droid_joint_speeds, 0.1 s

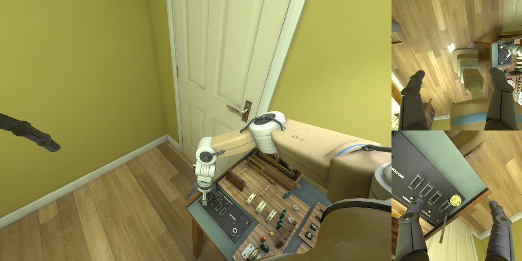R joints 67 26 -108 75 -58 -14 84, 371 -245 44, 0 0 -100, 57 82 0, 126, tips 0 -75 146, 0 74 147. L joints 148 3 -133 81 -65 63 -111, 400 162 530, 0 0 -100, 0 -100 0, 126, tips 0 75 146, 0 -74 147. Torso joints 670. Base. Head -30 40. Camera 89 -42 741, 66 -38 -65, -50 -87 0

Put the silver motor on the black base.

[0.00, 0.01, 0.00, 0.03, 0.00, -0.02, 0.01, 0.00, 0.000, 0.000, 0.000, 0.000, 0.000, 0.000, 0.01, 0.02, 0.01, 0.03, 0.00, -0.01, 0.01, 0.00, 0.000, 0.000, 0.000, 0.000, 0.000, 0.000, 0.000, 0.000, 0.000, 0.00, 0.00, 0.00]
